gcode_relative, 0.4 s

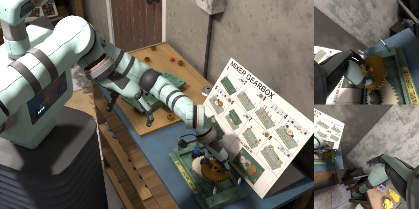R 433 -137 1312, 0 0 -100, 100 0 0, 81, tips 13 -10 103, 18 89 104, 3 90 105. L 608 105 922, 0 0 -100, -98 18 0, 9, tips 15 -24 91, 15 -53 92, 5 -38 53. Base. Camera 711 -659 1848, -28 70 -65, 93 37 0

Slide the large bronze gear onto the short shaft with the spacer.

T2 G91 G1 X0.1 Y0.4 Z-2.8 A0.0 B0.0 C0.0 S0.0
